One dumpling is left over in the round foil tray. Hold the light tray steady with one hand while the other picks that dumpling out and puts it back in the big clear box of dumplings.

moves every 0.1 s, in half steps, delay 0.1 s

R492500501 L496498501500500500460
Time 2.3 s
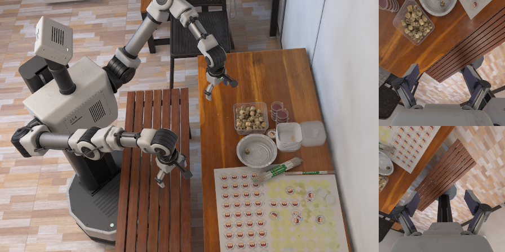C555 R452841438500600500430500428096e384820462 L495870554500600500430500428096e449790612

L495502497498504500460
L494510489494510499460
Re502508498 L495520480488516500460
Re502510498 L501528476484524498464
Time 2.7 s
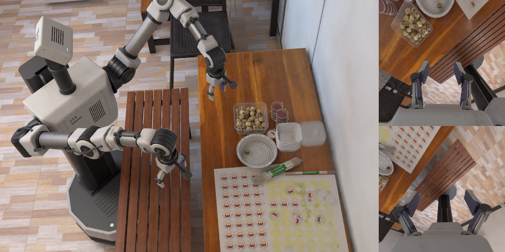C555 R452841438500600500430500428096e384818463 L495872552500600497427498432047e449790613

R492502501 L508538473480530499500
L516546471478532499500
L522552473477532497500
L525556474475532495500
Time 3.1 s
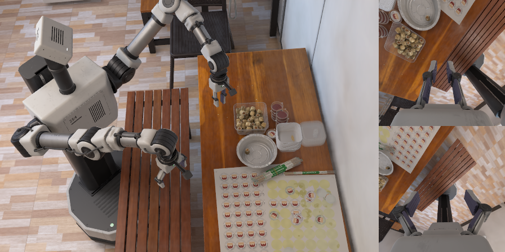C555 R452841438500600500430500428096e384820462 L497881546498599484415490449022e454795614

L522558471475532495500
L518560467473530494500
Re498500502 L513558460473528492500
L508556456472528488500
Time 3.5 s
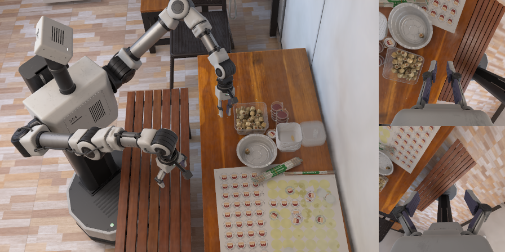C555 R452841438500600500430500428096e384820462 L502893540495594467405485471022e461804613

L505556451471526484500
L505558447471522480500
L507560447476516473500
L511562448481510466500
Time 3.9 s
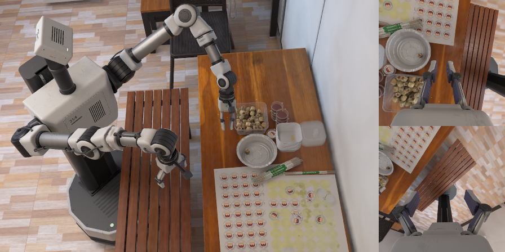C555 R452841438500600500430500428096e384819463 L504906529498587450401493491022e467809608

L514564456490504461500
L516566469502498459500
L516558482511494462500
L511548492516492468500
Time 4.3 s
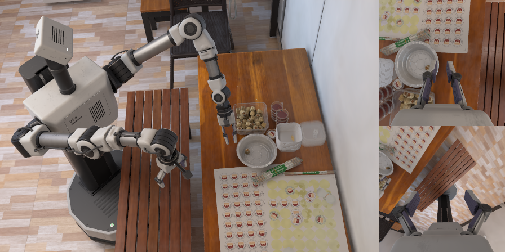C555 R452841438500600500430500428096e384818463 L508919521519583447402518493022e472812594

L510540503522492471500
L507538509526492472500
L505536509528490472500
Re501512496 L503532510531490473500
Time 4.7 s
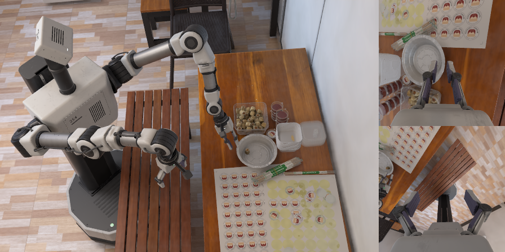C555 R452841438500600500430500428096e384818463 L510929521538584461408538492022e473813578

L501528508533490475500
L499524506531492477500
L497518505529492480500
L494510503524494483500
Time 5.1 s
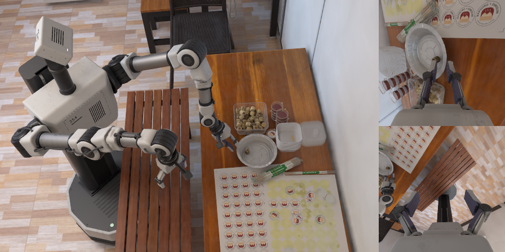C555 R452841438500600500430500428096e384819463 L511935523554582482416554497022e471815559

L492506501518494485500
L492506501516496486500
L494504499514496488500
hold
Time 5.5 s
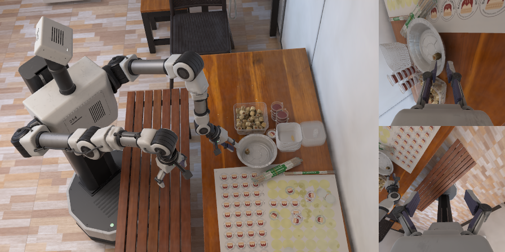C555 R452841438500600500430500428096e384819463 L510937523563578495422563502022e468817545

hold
hold
hold
hold
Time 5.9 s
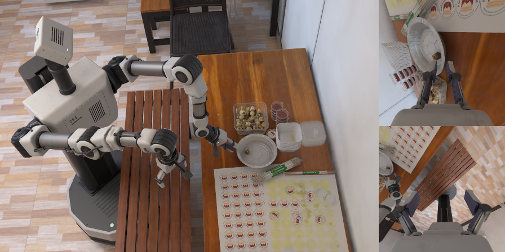C555 R452841438500600500430500428096e384819463 L510937523564577497423564503022e466818542

L496496501
hold
L496496501
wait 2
L502502498
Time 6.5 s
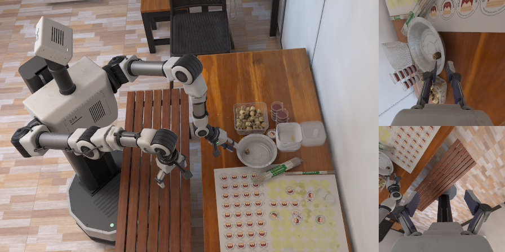C555 R452841438500600500430500428096e384818463 L510936523564577497423564503022e466818542

L506510497
L514522498
L520530497
L524530497
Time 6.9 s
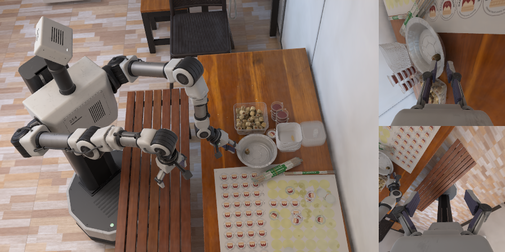C555 R452841438500600500430500428096e384818463 L512940522564577497423564503022e467821541

L520526499
L514518500
L508510501
hold
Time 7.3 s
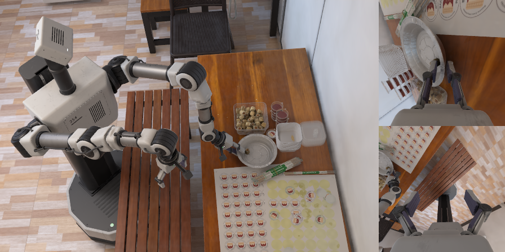C555 R452841438500600500430500428096e384818463 L517945522564577497423564503022e469827541

hold
hold
L498498500502500500487
hold
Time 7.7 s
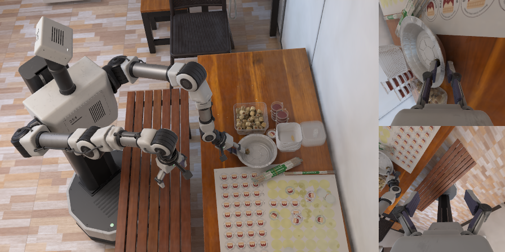C555 R452841438500600500430500428096e384818463 L517945522564577497423564503022e470827541

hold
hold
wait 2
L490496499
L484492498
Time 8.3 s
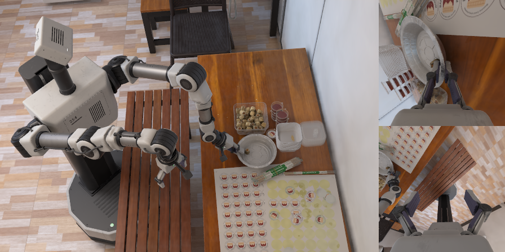C555 R452841438500600500430500428096e384818463 L517946522564577498423564503010e469828540

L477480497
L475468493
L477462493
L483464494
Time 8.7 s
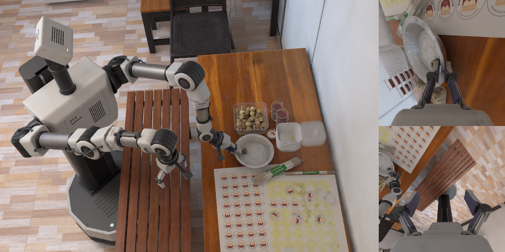C555 R452841438500600500430500428096e384818463 L513942521564577498423564503011e467824539

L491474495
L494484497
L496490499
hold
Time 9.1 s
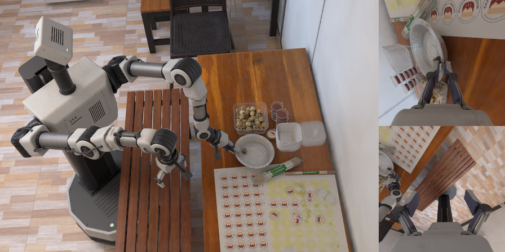C555 R452841438500600500430500428096e384818463 L511937520564577498423564503011e465819539

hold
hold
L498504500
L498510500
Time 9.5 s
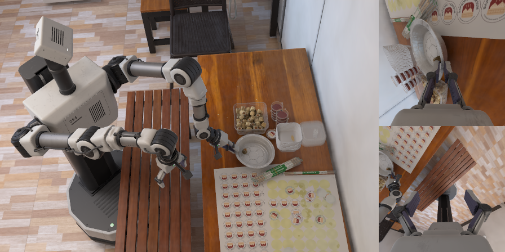C555 R452841438500600500430500428096e384818463 L511937520564577498423564503008e465819539

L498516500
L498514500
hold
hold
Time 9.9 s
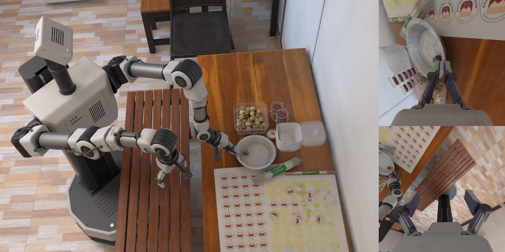C555 R452841438500600500430500428096e384818463 L511940520564577498423564503008e466821538

hold
L498498500500500500514
L498498500
hold
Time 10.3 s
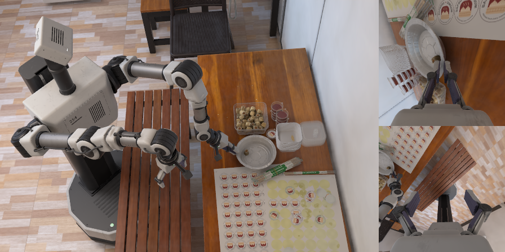C555 R452841438500600500430500428096e384818463 L511940520564577498423564503011e466822538

hold
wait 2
L502504502
L508510501
L514518502
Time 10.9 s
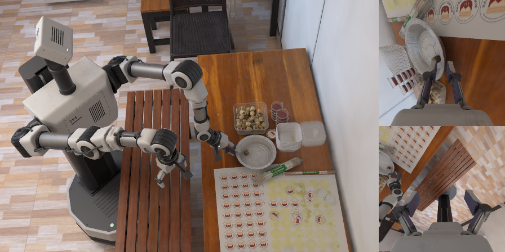C555 R452841438500600500430500428096e384818463 L512940520564577498423564503022e466822538

L516522502
L514520502500500498500
L508512501
hold
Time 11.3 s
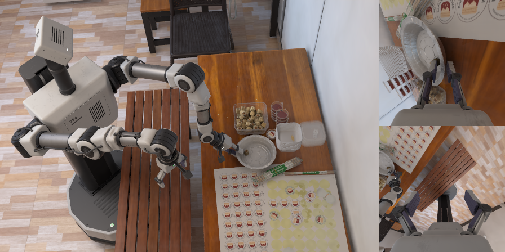C555 R452841438500600500430500428096e384818463 L515945521564577498423564503022e468827538

hold
hold
hold
L498498500500500500487
hold
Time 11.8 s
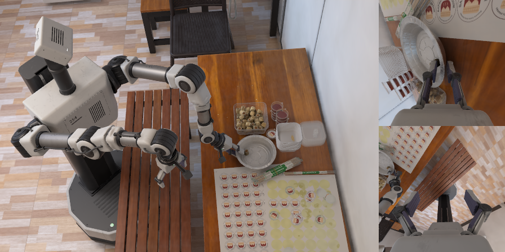C555 R452841438500600500430500428096e384818463 L516946521564576498424564503022e468828538

hold
hold
hold
hold
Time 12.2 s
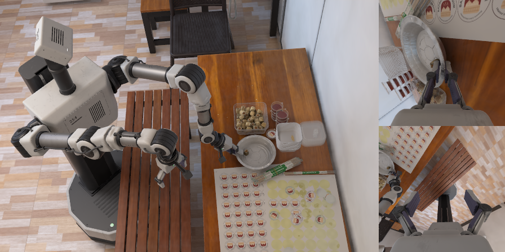C555 R452841438500600500430500428096e384818463 L516946521564577498424564503010e468828538

L492496501
L484492500
L477480497
L475468493
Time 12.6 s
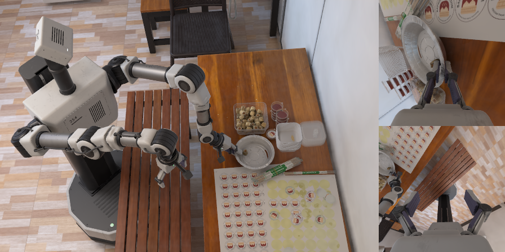C555 R452841438500600500430500428096e384818463 L514945521564577498424564503010e468827538

L477462491
L483464492
L491474495
L494484499
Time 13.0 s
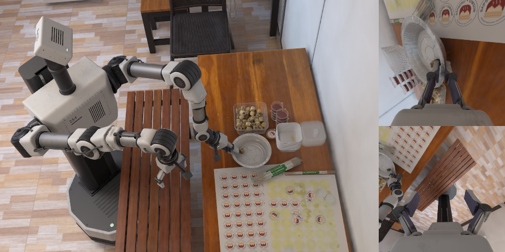C555 R452841438500600500430500428096e384818463 L510938519564576498424564503010e465821537

L496490499
hold
hold
L498498500
hold
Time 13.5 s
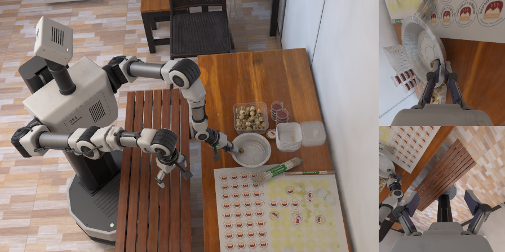C555 R452841438500600500430500428096e384818463 L510937519564577498423564503010e464819537

R492506501502500500460 L496498499500502500500
R496512501504498497460e498496498 L491498493500504500500
R502526498508494497460e497504494 L484498486500508500500
R510542497513490494460e500516486 L479498481500512500500
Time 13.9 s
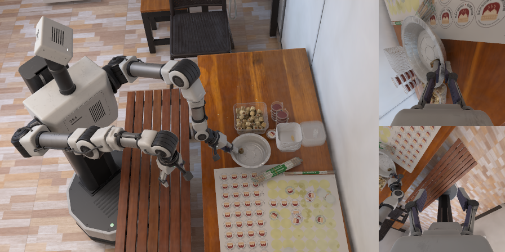C555 R453843438500600502431502428058e384818463 L509937518564577496423564505010e463819537

R518564496519488489473e505524477 L472498474500516500500
R524582497524486486500e503532475 L462498463498522500500
R526594498528486484500e500532474 L455498456498526500500
R527598502529488480500e504530473 L451496450500530500500
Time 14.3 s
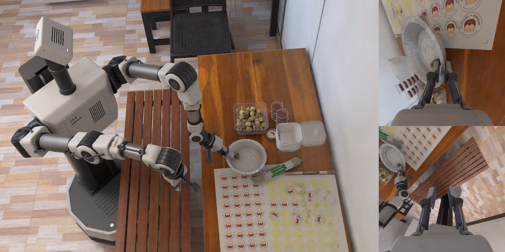C555 R458856437506598516438517423028e384821460 L503937512563577488425564514010e460818533

R527600504527490478500e503532475 L449498451500530500500
R525602509527494478500e503536477 L448498449500532500500
R522600511525498478500 L448498449498532500500
R518602514523502479500 L448498447498532500500
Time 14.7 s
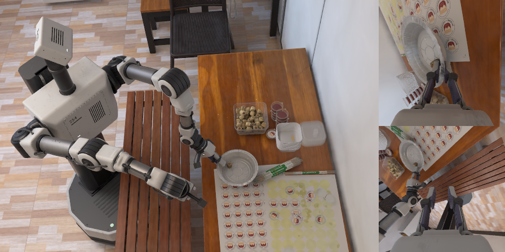C555 R464877438518592536447540425028e384826455 L493937501559577475430564530010e454817525

R516600512519504479500 L446498449500530500500
R512602512518508481500 L446498449500532500500
R506600513514512484500 L449498451500532500500
R502604516512514484500 L453498452498530500500
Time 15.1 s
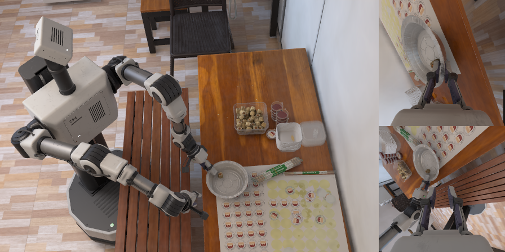C555 R468898440530583547450556434028e384831453 L483937491553577463438564544010e446817517

R496600515508514487500 L458498457498526500500
R492594513505514491500 L462498463498522502500
R487580510503514494500 L470498470500518502500
R487566510501512496500 L477496479500514500500
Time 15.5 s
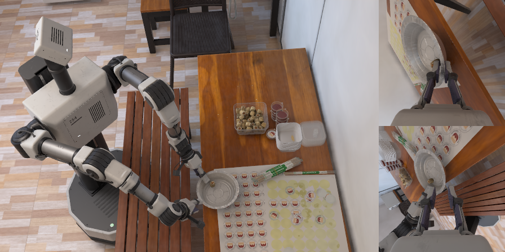C555 R468919443541577548449563442028e385837452 L475937483545577455446564554010e440817512

R487546508500508498500 L484496486498510500500
R489530506498506500500 L486498488498508500500
R492514503 L491498491500506500500
R496504503
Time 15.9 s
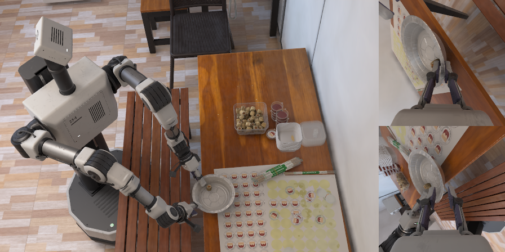C555 R466928444545577546446564445028e386840452 L472937479542577451450564558010e437817510

hold
hold
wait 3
R494496503
hold
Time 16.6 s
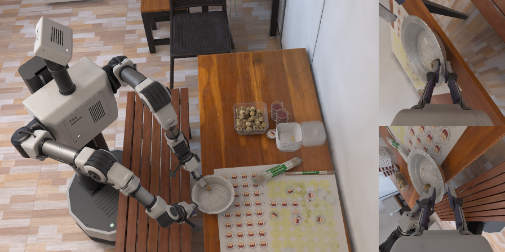C555 R466928444545577546446564445028e386840452 L472937479542577451450564558010e437817509

hold
hold
R501504504
R503510510
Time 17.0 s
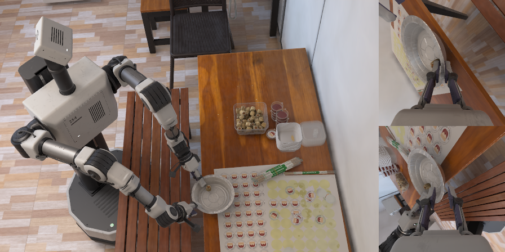C555 R466928444545577546446564445028e386839452 L472937479542577451450564558010e437817509

R508520517502500500500
R513528520
R515532522
R513528520
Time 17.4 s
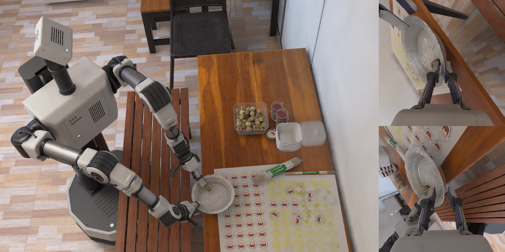C555 R468933447544577547446564445028e387844453 L472937479542577451450564558010e437817509

R508520515500500500500
R503512510
R501504506
hold
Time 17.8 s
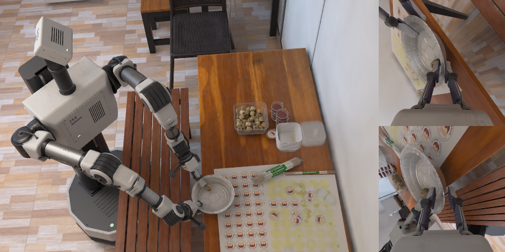C555 R471937450544577547446564445028e388849454 L472937479542577451450564558010e437817509

hold
hold
R496498501500500500481
hold
hold
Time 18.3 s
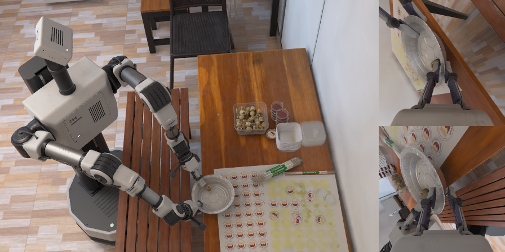C555 R471937450544577547446564445020e389850454 L472937479542577451450564558010e437817509

hold
hold
hold
L498498500500500500526
hold
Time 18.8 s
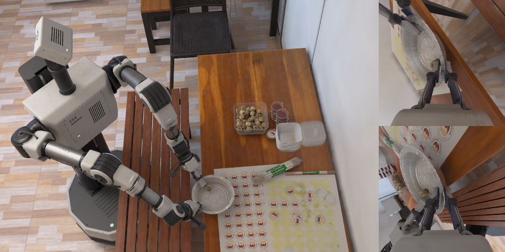C555 R471937450544577547446564446011e389850454 L472937479542577451450564558010e436817509

hold
hold
hold
hold
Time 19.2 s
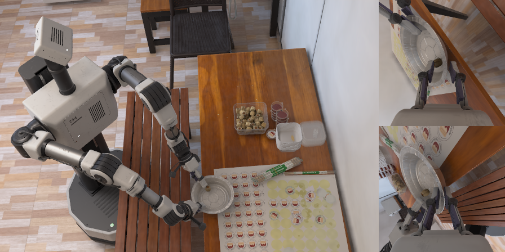C555 R471937450544577547446564446010e389850454 L472937479542577451450564558036e437817509

L495494505
L491488509
L484474516
L477460523
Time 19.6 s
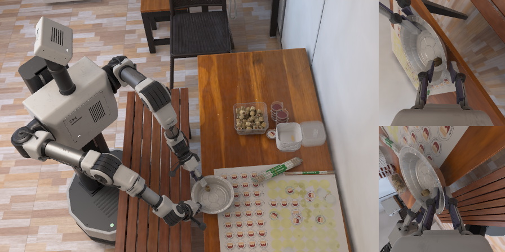C555 R471937450544577547446564445010e389850454 L471936480542577451450564558036e436816510

L477450525501494504500
L486452518502484512500
L499462508503474518500
L508474499505468522500
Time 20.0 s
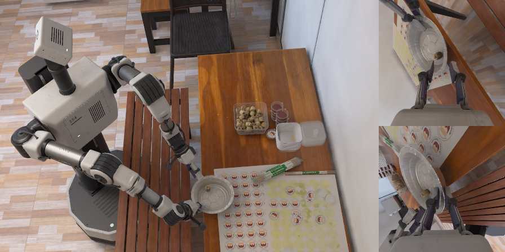C555 R471937450544577547446564445010e389850454 L468927484542578454445562556036e430807512

R498498500 L513482492505466522500
L515486490507466519500
L515490490507466519500
L513492490505466520500
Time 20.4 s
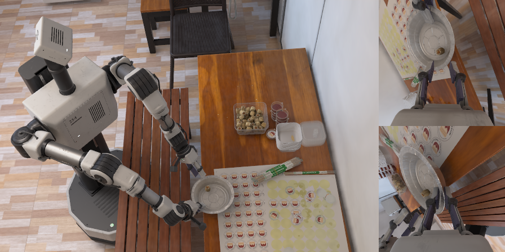C555 R471937450544577547446564445010e389850454 L470923483539586466425551543036e426802513

L510494488505466520500
L510494488505468520500
L510496488507468521500
L509496489505468522500
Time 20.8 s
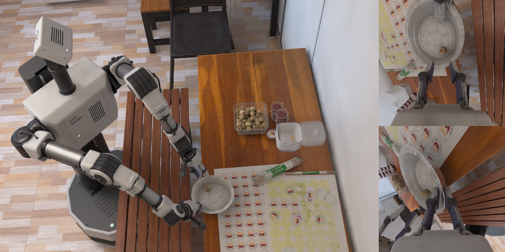C555 R471937450544577547446564445010e389850454 L473922481533592478411538525036e427802514

L506498487505466520500
L506498487505466520500
L509502489505468520500
L510502488505468520500
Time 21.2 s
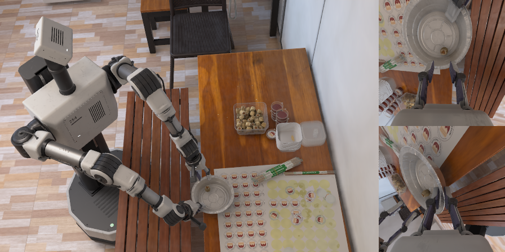C555 R471937450544577547446564445010e389850454 L476922478523597489403524504036e430804514

L511504490505468520500
L511506490505468520500
L511508490505470520500
L509508491504472518500
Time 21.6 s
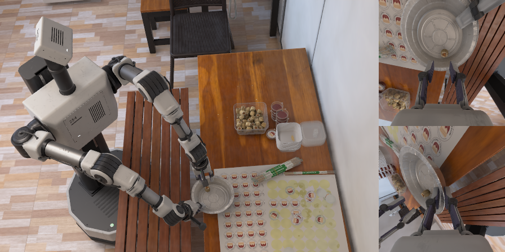C555 R471937450544577546446564445010e389850454 L478923476511599496402510482036e436809514

L507506493504478514500
L503502495501484508500
L500500498501490504500
hold
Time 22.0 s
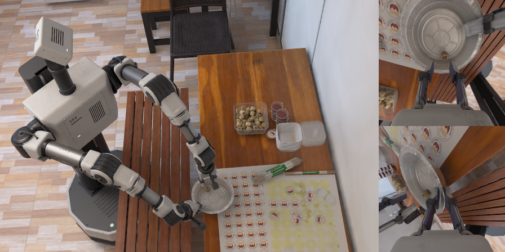C555 R471937450544577547446564445010e389850454 L480925474501600500406501466036e441814515

hold
L496502499500496500500
L494504499500492500500
L492512497500484500500
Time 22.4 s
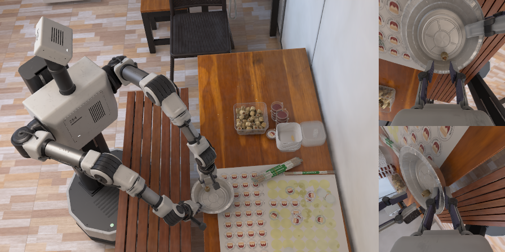C555 R471937450544577547446564445010e389850454 L480925474500600500407500463036e441814515

L488520498500478500500
L490534497500478500500
L492544499500486500500
L496546501
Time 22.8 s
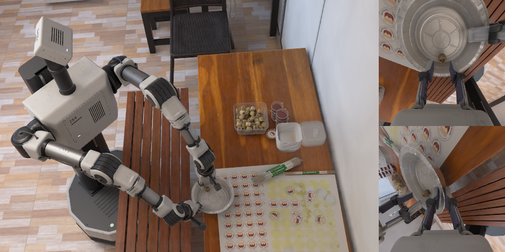C555 R471937450544577547446564445010e389850454 L478930473500600500413500451036e441817513

L496540501
L498526502
L498514500
L498506500
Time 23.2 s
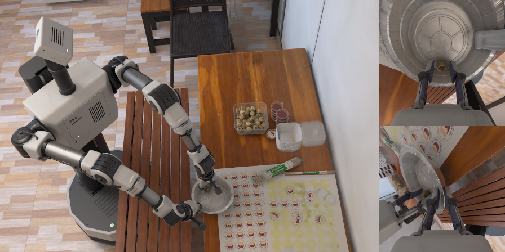C555 R471937450544577547446564445010e389850454 L478938473500600501414500449036e443823511

hold
hold
hold
L498496500500498498484
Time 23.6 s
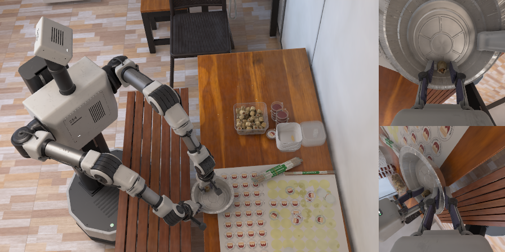C555 R471937450544577547446564445010e389850454 L478939473500600500414500449036e443824511

hold
L496498501500500500500
L496498503
L498494502
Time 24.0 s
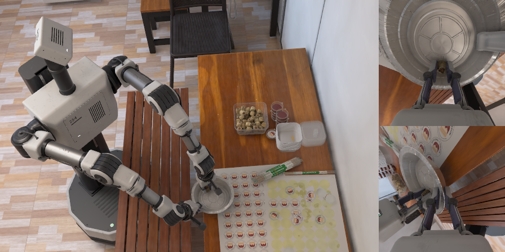C555 R471937450544577547446564445010e389850454 L478939473500600500414500449021e443824511

L498484502
L498470500
L498452500
L496444501
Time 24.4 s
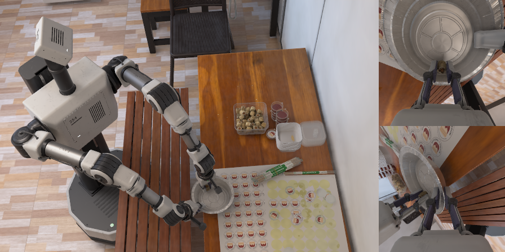C555 R471937450544577547446564445010e389850454 L478935473500600500414500449021e443822511

L496444501
L498456500
L498470500500500500500
L498484502
